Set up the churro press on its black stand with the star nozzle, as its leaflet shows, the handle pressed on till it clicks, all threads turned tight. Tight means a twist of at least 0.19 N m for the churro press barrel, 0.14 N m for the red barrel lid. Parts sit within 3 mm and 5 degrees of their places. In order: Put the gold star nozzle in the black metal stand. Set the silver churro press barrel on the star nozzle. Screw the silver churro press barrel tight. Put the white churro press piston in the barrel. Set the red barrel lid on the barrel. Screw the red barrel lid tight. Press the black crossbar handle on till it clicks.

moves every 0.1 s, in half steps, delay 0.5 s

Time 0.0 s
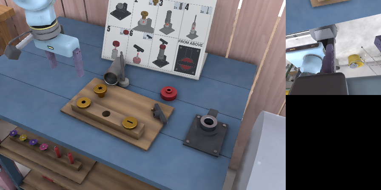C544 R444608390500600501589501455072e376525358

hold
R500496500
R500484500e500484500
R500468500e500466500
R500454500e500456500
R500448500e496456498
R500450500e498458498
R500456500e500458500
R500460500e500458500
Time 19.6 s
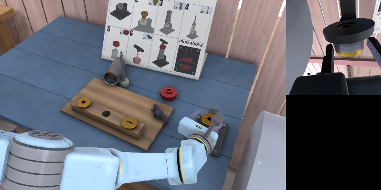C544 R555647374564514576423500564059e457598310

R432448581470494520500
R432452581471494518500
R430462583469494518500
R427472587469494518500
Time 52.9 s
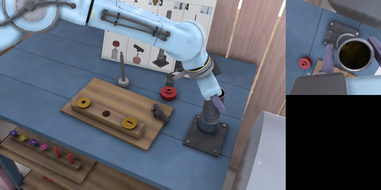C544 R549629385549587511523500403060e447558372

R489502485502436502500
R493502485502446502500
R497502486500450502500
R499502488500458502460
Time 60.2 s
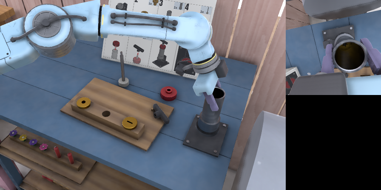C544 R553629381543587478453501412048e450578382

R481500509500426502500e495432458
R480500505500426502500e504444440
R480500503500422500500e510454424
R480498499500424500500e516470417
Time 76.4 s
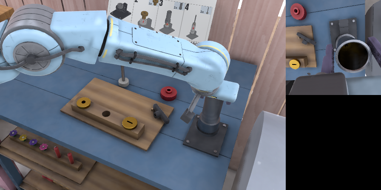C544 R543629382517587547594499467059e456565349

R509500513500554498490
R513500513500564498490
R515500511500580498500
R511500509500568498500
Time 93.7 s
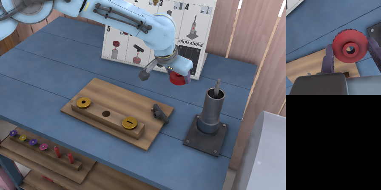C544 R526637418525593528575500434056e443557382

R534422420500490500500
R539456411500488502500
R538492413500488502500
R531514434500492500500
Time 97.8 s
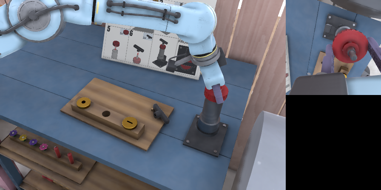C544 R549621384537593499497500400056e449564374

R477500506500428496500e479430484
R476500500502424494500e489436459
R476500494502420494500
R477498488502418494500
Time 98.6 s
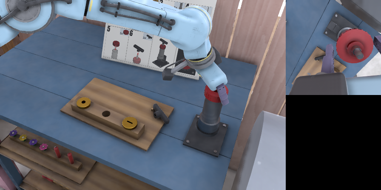C544 R546621385539591516537500407070e447557372

R497502486504454500500
R497500488504460500500
R501502486504462500500
R503502490504462500460
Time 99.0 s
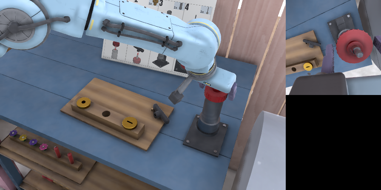C544 R541621382525589539584500446070e450553355

R503502492502472500460
R502502496500488500460
R502500500500506500500
R504502506500524500500
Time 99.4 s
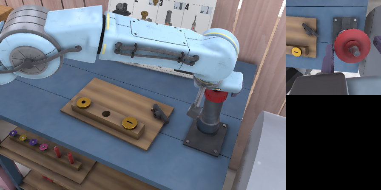C544 R541621379509587548599500483070e456566346

R503500508500536500460
R505500510500538500460
R505500510500538500490
R505500510500538500490e480454525
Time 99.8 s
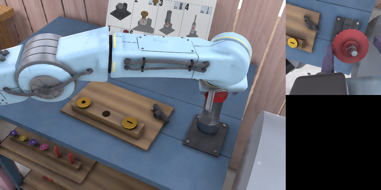C544 R541621378503587550600500494068e458574346

R507500513500550498490e477450538
R511500517500568498500
R515500517500580498500
R517500515498580498500
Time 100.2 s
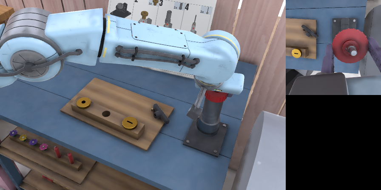C544 R542621380516587547594500467056e454561347

R519500511498578500500
R519500509498576498500
R520500505498576498500
R522500504498576498500
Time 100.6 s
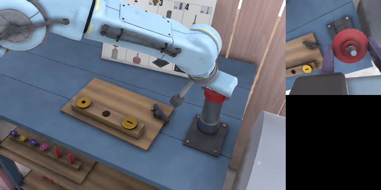C544 R543621382533587537574500432056e450553354

R520498501498570498500
R516498501498556498500
R514498499498544498500
R512498499498538498500
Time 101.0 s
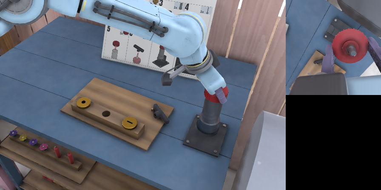C544 R547621384548587512523501403056e445552371

R512498499496538498500
R512496499498536498500
R510496501498522498514
R504498506498492498500
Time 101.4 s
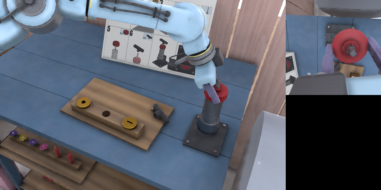C544 R550621384548587489476501403056e445564383

R495500510498464500500
R487500511498446500500
R483500511500438500500
R481502509500434502500
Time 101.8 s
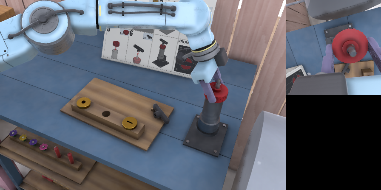C544 R552621383542587476449500414056e450576382

R480500505500428502500e491434457
R476500498500424500500e499438436
R476500496500422500500
R478498492500424500500
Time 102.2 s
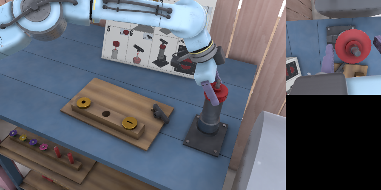C544 R551621385549587491482500402070e445565384

R481500489500422500500
R481498485502418502500
R484500479502416502500
R488502479500424502500
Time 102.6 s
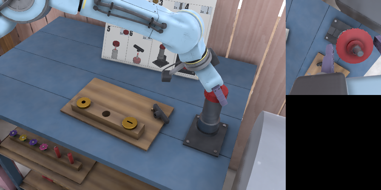C544 R546621385546587518536500407070e445552371

R493500481500442502500
R499500486502456502500
R501502486502462502500
R501502488500462500500
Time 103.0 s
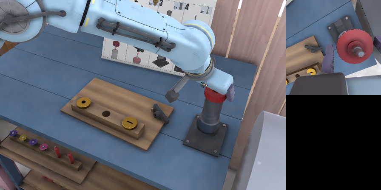C544 R542621383528587541583500444070e450553352

R501502488500464500460
R503502492500478500460
R504502498500494502460
R504500504500514500460
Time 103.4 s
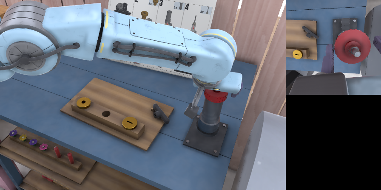C544 R541621380512587548597500475070e454561347

R503500508500530500490
R503500508500536500490
R503502508500538498490
R505502508500538498500e478446522
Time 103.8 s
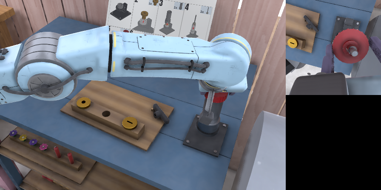C544 R541621378502587550600500496058e459574346

R505500508500540500500
R509500513498556500500
R513502517498574498500
R517502515498582498500
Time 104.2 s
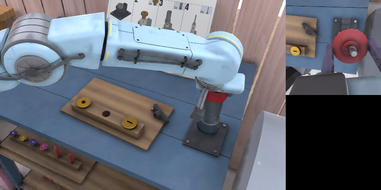C544 R542621380514587548596500472056e455563346

R517500513498582498500
R517502509498576498500
R520502507498574498500
R520500505498578498500
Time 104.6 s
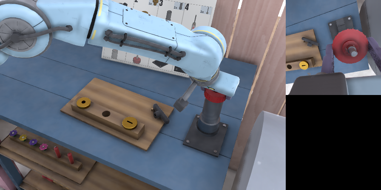C544 R543621382532587538576500435056e450553355

R522500502498578498500
R518500501498566498500
R514498499498552498500
R512498499498540498500
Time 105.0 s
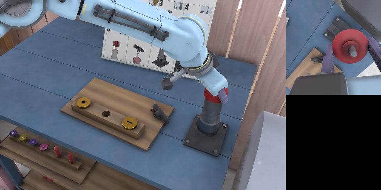C544 R547621384546587517534501406056e446551368

R510498499498536498500
R512498499498536500500
R512498499498538500513
R508498503498518498500
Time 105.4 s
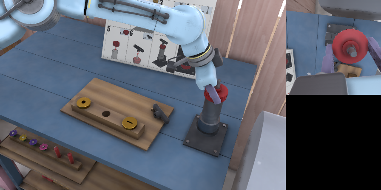C544 R551622384548587489477501403056e445565384

R500502506498486500500
R491498509500460500500
R485500511500444500500
R481502511500436502500e474426502
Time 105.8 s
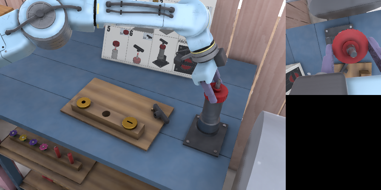C544 R553621383543587476450500413060e450577381

R479502509500432502500
R480500503500430500500
R478500498500424500500
R476498494500422500500
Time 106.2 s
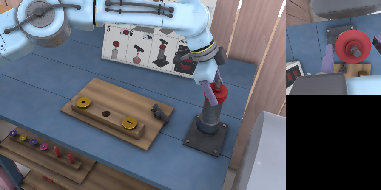C544 R551621385548587486472500404069e446568384

R478500492500422500500
R481498489500424502500
R483500483500420502500
R484500479502414502500
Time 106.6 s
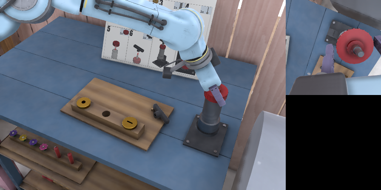C544 R548622386549587509518500402069e444557379

R490500477502426502500
R495500482500446502500
R497502486500460502500
R499502488502464502500
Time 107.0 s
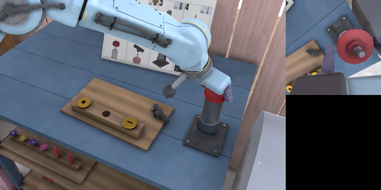C544 R543621384536587534569499428069e447550361

R503502486500464500500
R503502490500466500460
R503500492500478502460
R502502496500492502460
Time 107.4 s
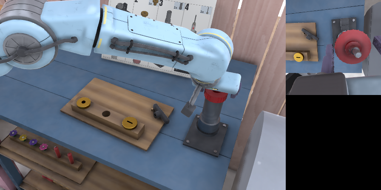C544 R541621381515587547595500469069e453558348

R504502500500500500460
R502502500500502498490
R502502500500502498490
R502502500500500500490
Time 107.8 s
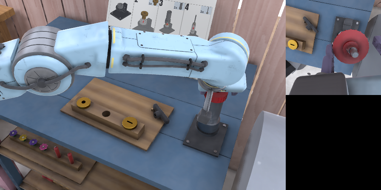C544 R541621378502587550600500496061e459576346

hold
hold
hold
R504502504500516498500
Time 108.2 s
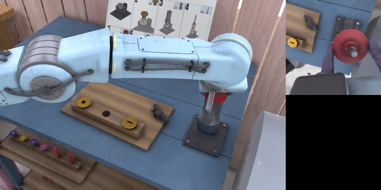C544 R541621378502587550600500496056e459576346

R503502508500532498500
R505502508500538498500
R505502508500538498500
R505502508500536498500e480452523
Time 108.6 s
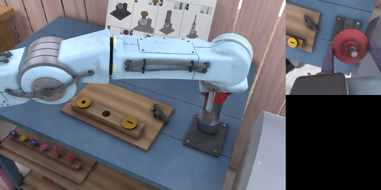C544 R541621378501587550600500497056e459577346

R505502508498538498500
R509502513498556498500
R513502515498574498500
R517502515498582498500
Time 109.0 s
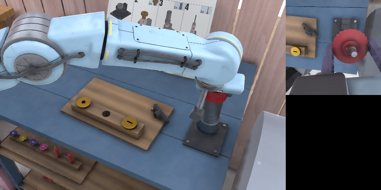C544 R542621380514587548596501471056e455562347

R519502513498582498500
R519502509498578498500
R520502507498576500500
R520502503496576500500
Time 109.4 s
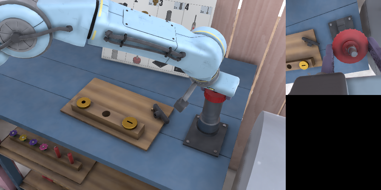C544 R543621382532587539576501435056e450553355

R522502502496576498500
R520500499496568498500
R514500499496550498500
R512500499496540498500
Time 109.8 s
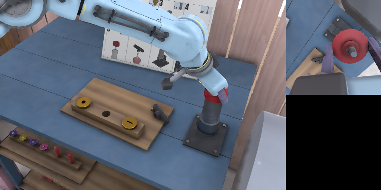C544 R547621384547587517533501406056e446552368

R512500499496536500500
R512500499496536500500
R512498499496536500513
R508500503496516500500
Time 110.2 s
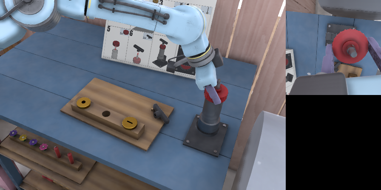C544 R551622384548587490477501403056e445566384

R500504504498486500500
R491500509500460500500
R485498513500444500500e466426528
R481502511500436502500e471426506
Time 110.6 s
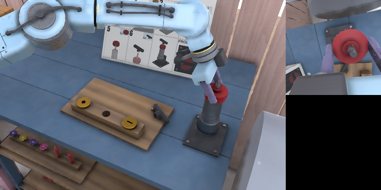C544 R553621383543587476451501413060e450578381

R479500507500432502500e484426477
R478500502500428500500e494428449
R478500500500426500500
R476500496500422500500
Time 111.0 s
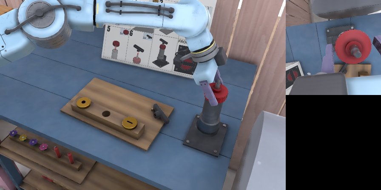C544 R552622385548587486473500404069e446569385

R479498490500422500500
R481498487500422502500
R483500485500418502500
R483500481502416502500
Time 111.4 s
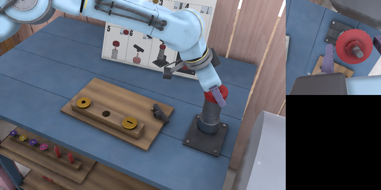C544 R548622386549587509518500402069e444558379

R488500479502428502500
R495502482502448502500
R499502486500458502500
R501502486500462500500
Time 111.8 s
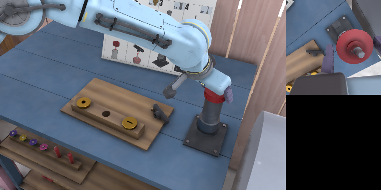C544 R543622384536587534570499428069e447551361

R501502488500464500500
R501500488500466502460
R502500494500480502460
R504502498500496500460
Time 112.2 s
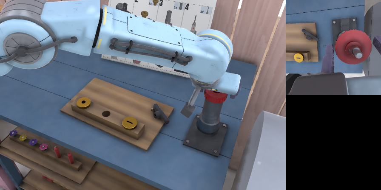C544 R541622381515587547595500470069e453559349

R506502502500514500460
R506502506500530500490
R505502508500536498490
R505502508500538500490
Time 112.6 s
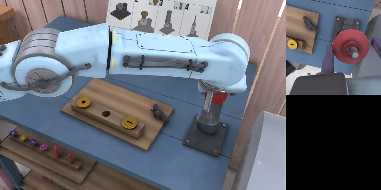C544 R541622378502587550600500495061e458573346

R505502508500538500500e480450523
R505502508500540498500e480452529
R509502511500554498500
R513502515498572500500
